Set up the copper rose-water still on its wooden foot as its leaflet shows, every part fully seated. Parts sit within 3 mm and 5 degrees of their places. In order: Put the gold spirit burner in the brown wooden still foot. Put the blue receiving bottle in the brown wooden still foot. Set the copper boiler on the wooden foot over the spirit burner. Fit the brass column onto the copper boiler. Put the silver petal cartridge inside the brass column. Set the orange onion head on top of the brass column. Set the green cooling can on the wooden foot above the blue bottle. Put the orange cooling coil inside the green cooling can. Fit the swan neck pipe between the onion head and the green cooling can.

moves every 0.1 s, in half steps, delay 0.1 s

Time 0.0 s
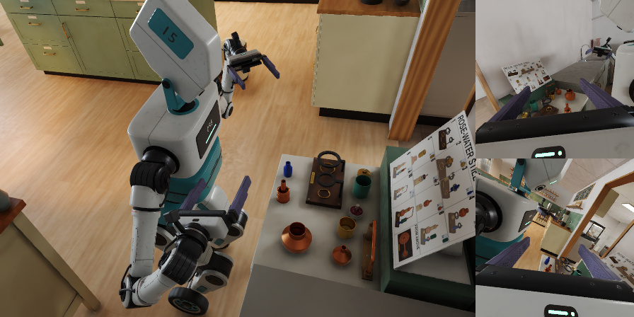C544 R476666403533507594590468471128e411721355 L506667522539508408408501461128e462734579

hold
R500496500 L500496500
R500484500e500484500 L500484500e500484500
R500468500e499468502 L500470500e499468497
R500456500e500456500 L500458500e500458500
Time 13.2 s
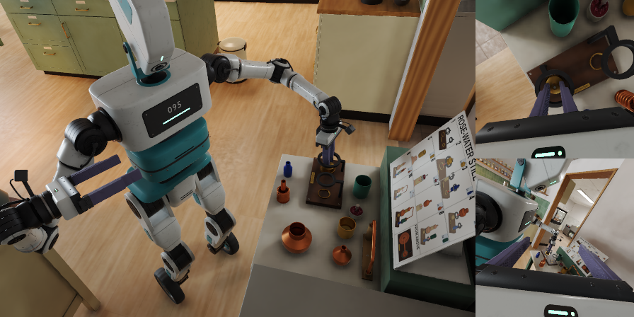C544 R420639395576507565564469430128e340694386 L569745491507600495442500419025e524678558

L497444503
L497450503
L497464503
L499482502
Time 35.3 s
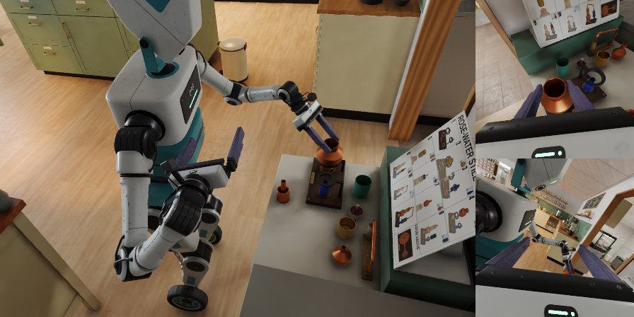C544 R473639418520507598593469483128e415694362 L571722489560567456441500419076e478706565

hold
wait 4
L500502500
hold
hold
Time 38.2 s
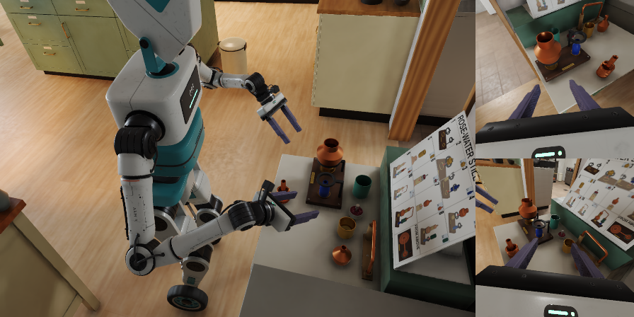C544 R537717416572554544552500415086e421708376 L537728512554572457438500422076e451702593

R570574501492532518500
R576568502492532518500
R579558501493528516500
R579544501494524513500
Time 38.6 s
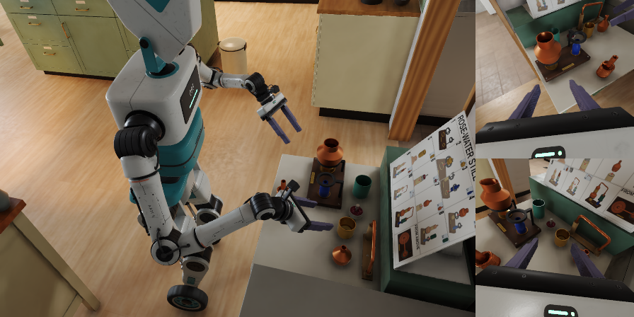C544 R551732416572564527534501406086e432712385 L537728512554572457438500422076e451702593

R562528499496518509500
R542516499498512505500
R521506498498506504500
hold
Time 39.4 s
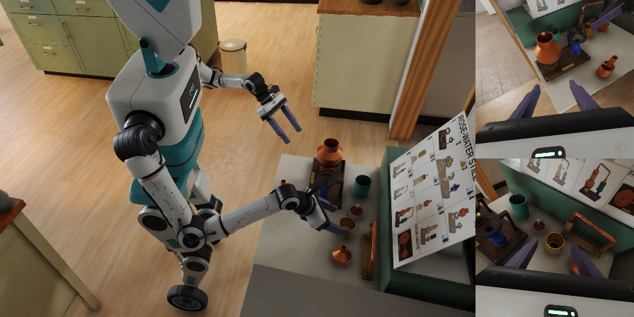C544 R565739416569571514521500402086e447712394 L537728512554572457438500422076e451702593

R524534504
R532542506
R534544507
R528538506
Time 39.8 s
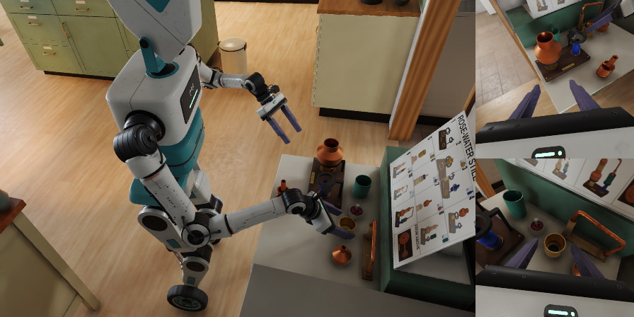C544 R570747417569571515521500402086e450711396 L537728512554572457438500422076e451702593

R520524505
R510512502
hold
R500500500
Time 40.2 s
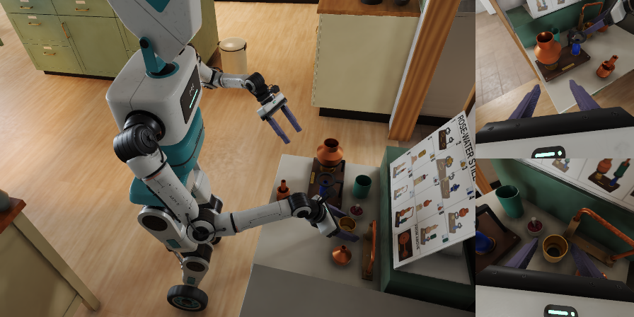C544 R574751418569571514521500402086e453710399 L537728512554572457438500422076e451702593

hold
R500500500500500500460
R500500500500500500460
R500500500500500500460
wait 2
R500500500500500500460
R500500500500500500490
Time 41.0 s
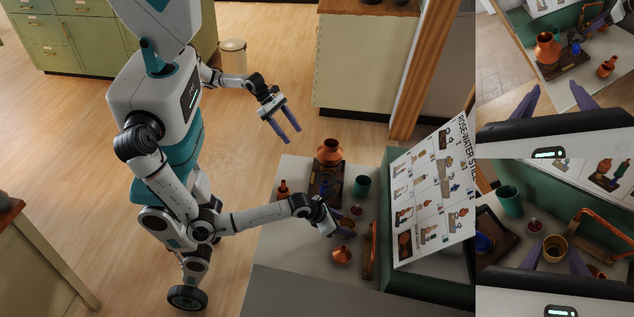C544 R574751418569571514521500402055e453710399 L537728512554572457438500422076e451702593

R500500500500500500490
R500496500500500500490
R497480503
R491456509500498500500e497502501
R477436527500494500500 L500500500
R462424544500492500500
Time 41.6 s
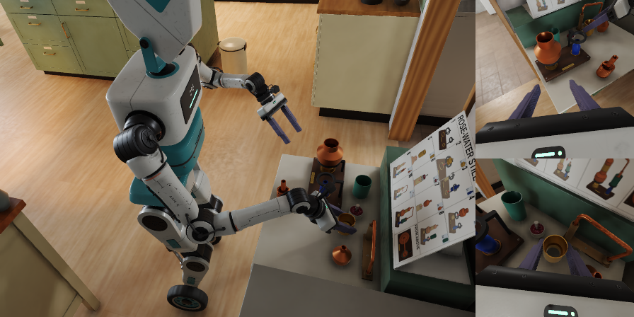C544 R571743421569571516523500403055e452711398 L537728512554572457438500422076e451702593

R456418553500490500500
R458418558500488500500
R469420567500488500500
R482424578502486501500
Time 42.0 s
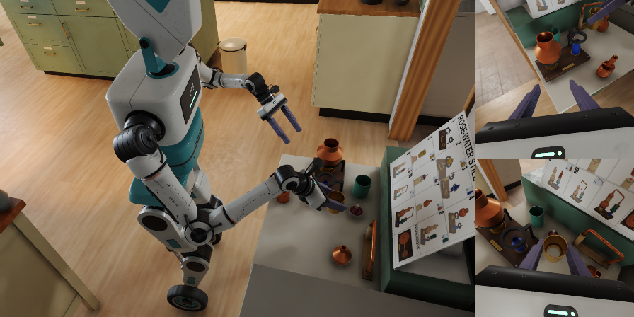C544 R564728431568571520529499404055e452711398 L537728512554572457438500422076e451702593

R498430587502484501500
R511436593500484500500e559466520
R519442594500484500500e564458524
R525444595500484500500e564452524
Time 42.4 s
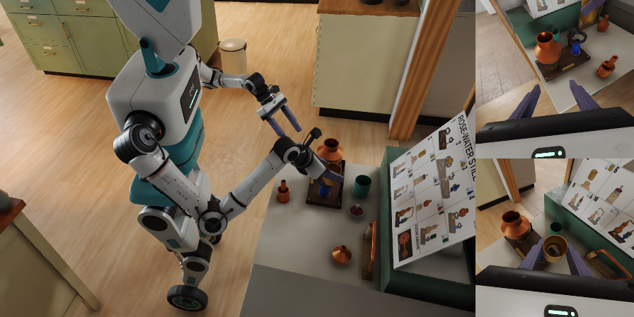C544 R564713451565571527539499408055e462706402 L537728512554572457438500422076e451702593

R527446596500484500500e563448526
R526448593501484498500
R521460593503486499500
R517478593503486499500
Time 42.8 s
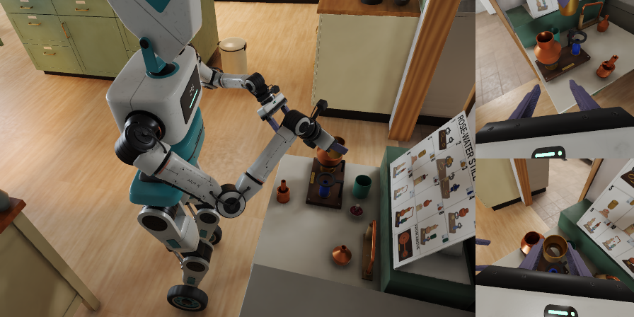C544 R570702471561571535550500413055e476695409 L537728512554572457438500422076e451702593

R511508586501488498500e520478538
R503534576500490500500e509488524
R499540556500492500500
R499530537
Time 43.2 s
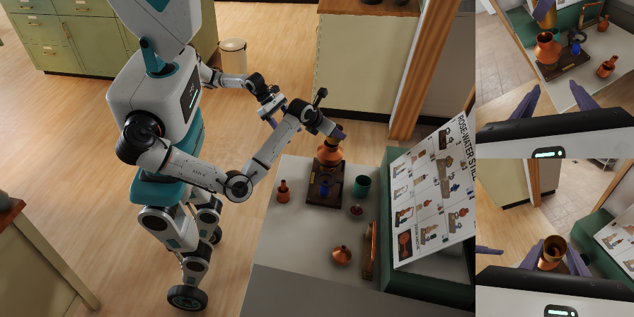C544 R572706490557571540558500418055e481689419 L537728512554572457438500422076e451702593

R499516517
R498504504
hold
hold
hold
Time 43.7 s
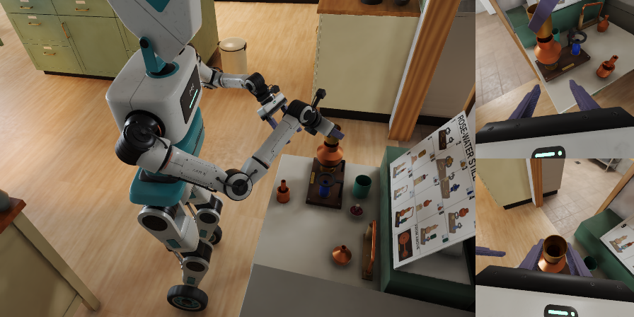C544 R572708493557571541558500419055e481690420 L537728512554572457438500422076e451702593

hold
R501500498
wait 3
R500508500501498498500
R500516500
R501520498
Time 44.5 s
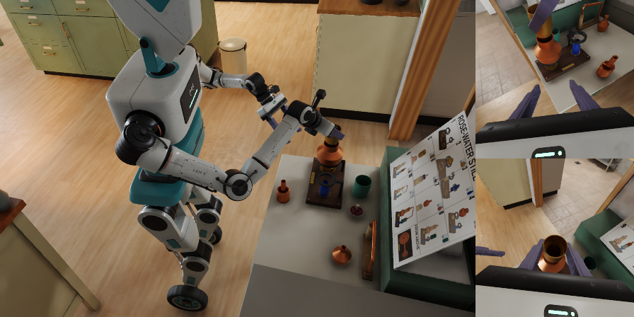C544 R572708493557571541559500419055e480691420 L537728512554572457438500422076e451702593

R500518500
R500518500
R500516500
hold
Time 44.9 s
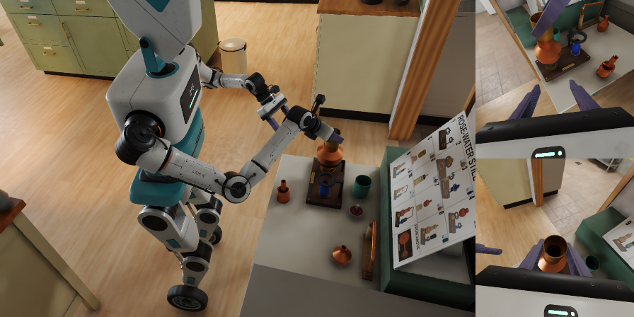C544 R572713492557571542559500419055e479693419 L537728512554572457438500422076e451702593

R500502500
hold
hold
R500502500500500500521
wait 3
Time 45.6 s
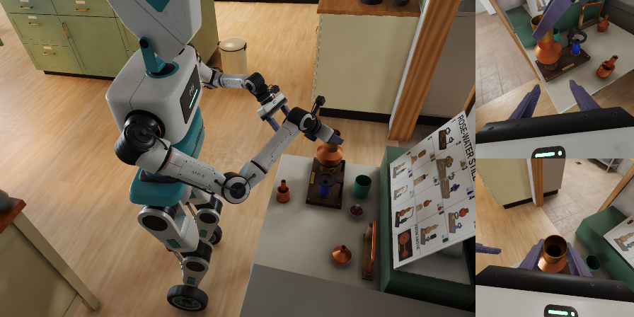C544 R572714492557571542559500419069e479693419 L537728512554572457438500422076e451702593

R500500500
hold
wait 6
R486484492
R473468481
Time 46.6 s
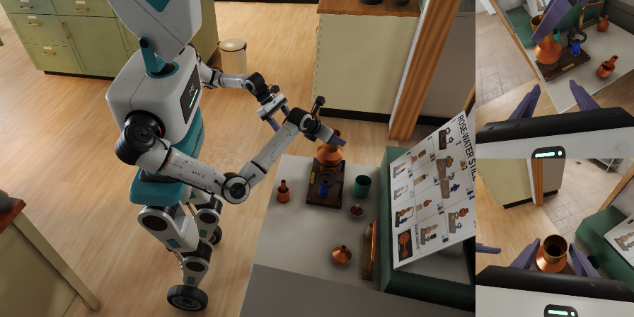C544 R572714492558570542559500419076e479693419 L537728512554572457438500422076e451702593

R465458475
R459456468500502500500
R454460462
R457466454500502500500
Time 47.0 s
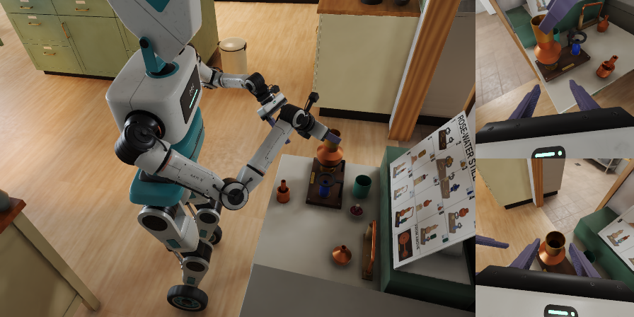C544 R564706487558570541558499419076e477694413 L537728512554572457438500422076e451702593

R483482442500504500500
R512496431500504500500e488504464
R535506417502506501500
R546512409503506499500
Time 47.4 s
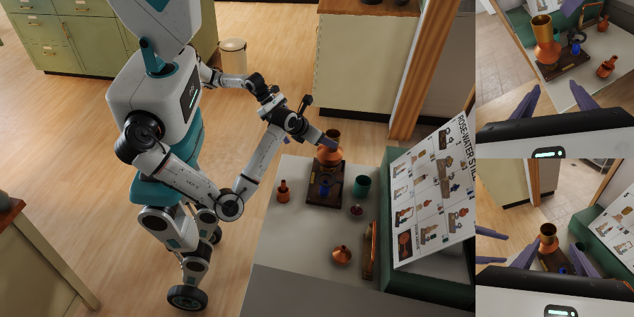C544 R560701475560570540556499417076e474695405 L537728512554572457438500422076e451702593

R550516404501506498500
R549520406501506498500
R547534411501506498500
R539556419501506498500
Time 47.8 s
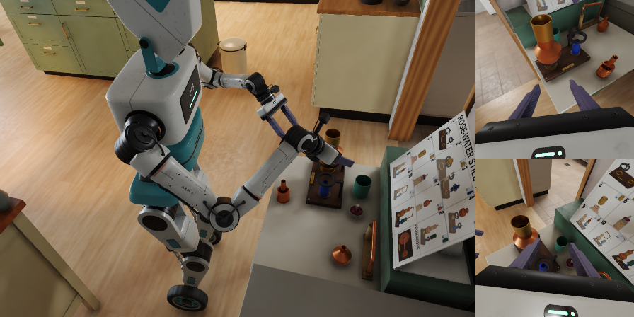C544 R571704454562569538552500415076e472694396 L537728512554572457438500422076e451702593

R530576434501506498500
R521588448501506498500e470528498
R514592460501506498500
R507588470
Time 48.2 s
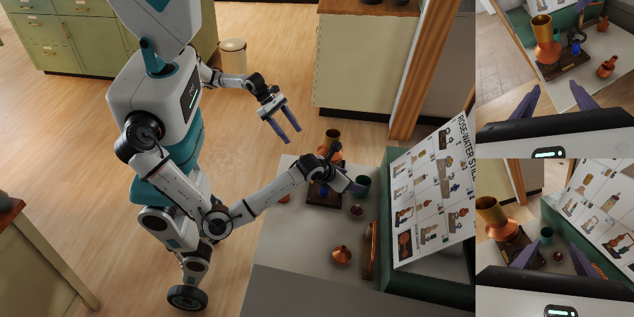C544 R578722438564568536549500413076e465699392 L537728512554572457438500422076e451702593

R505568478499504497500
R504544486
R501522494
hold
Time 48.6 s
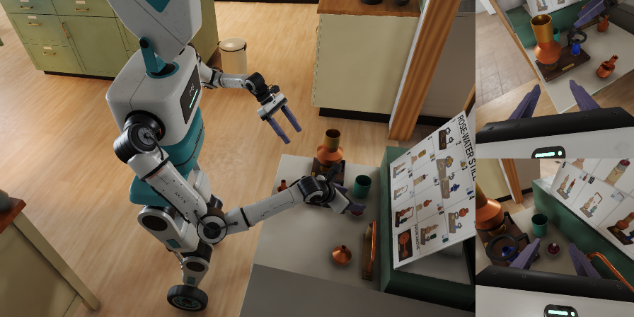C544 R579736434566567535547500412076e462701392 L537728512554572457438500422076e451702593

R500500500
hold
R501502503500500500466
R510512507
R521526512
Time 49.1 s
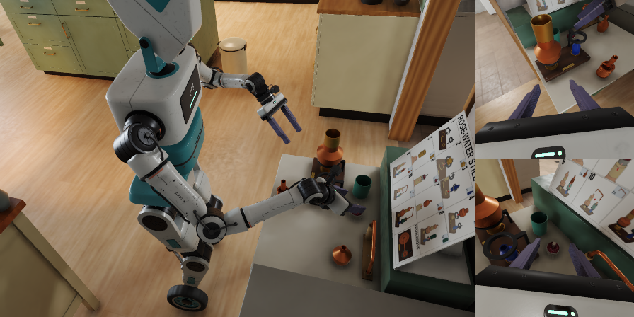C544 R579736434566567535547500412076e462701393 L537728512554572457438500422076e451702593

R527536514
R527538514
R521532512
R515522507
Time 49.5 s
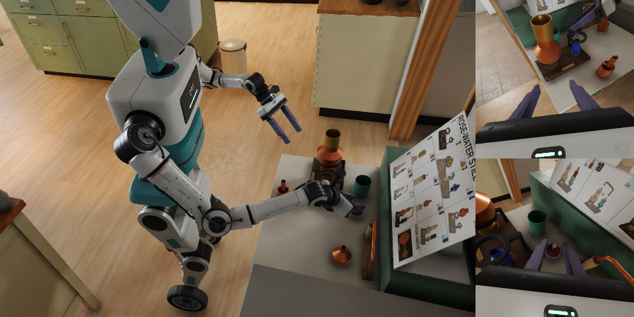C544 R584743437566567535547500412042e467700398 L537728512554572457438500422076e451702593

R507512503
hold
hold
hold
R500500500500500500460
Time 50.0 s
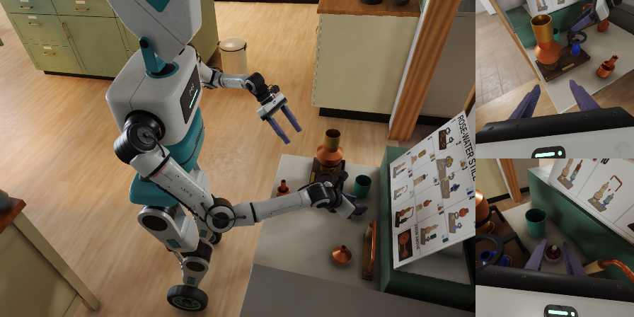C544 R586746438566567535547500412042e468700400 L537728512554572457438500422076e451702593

R500500500500500500460
R500500500500500500460
hold
R500500500500500500467
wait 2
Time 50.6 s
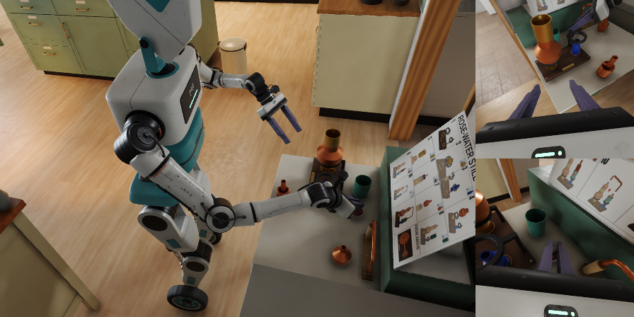C544 R586746438566567535547500412010e468700400 L537728512554572457438500422076e451702593

hold
R500490500
R499470502
R499442506
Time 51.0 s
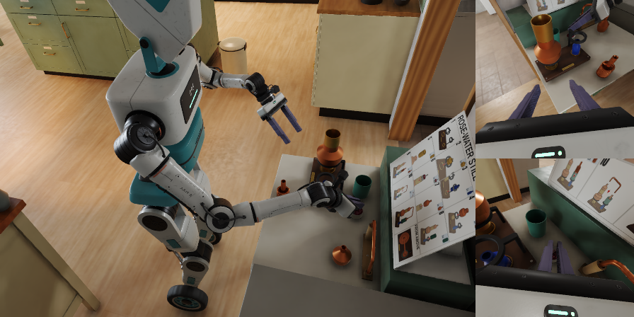C544 R586745438566567535547500412010e468700400 L537728512554572457438500422076e451702593

R498418510500498500500
R495404515
R494400517500496500500e520478496
R496398518500496500500
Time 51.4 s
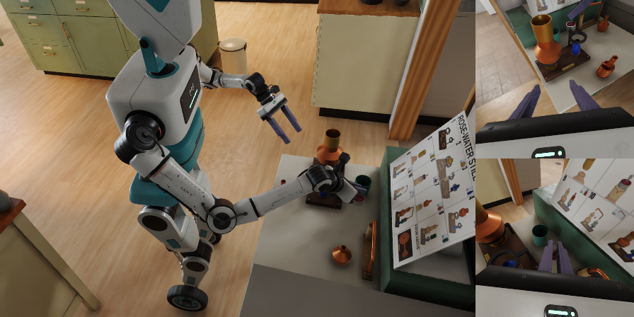C544 R585723441565567535548499412010e471695397 L537728512554572457438500422076e451702593

R495398520502496501500
R494398524500496500500
R490402531500496500500
R487412549500494500500
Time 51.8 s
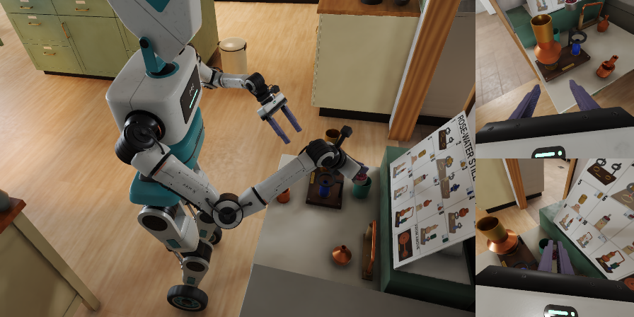C544 R584701446564567537550500414010e477688396 L537728512554572457438500422076e451702593

R480426568500494500500
R475444583500494500500
R473464593500494500500e519492546
R472478597502494501500
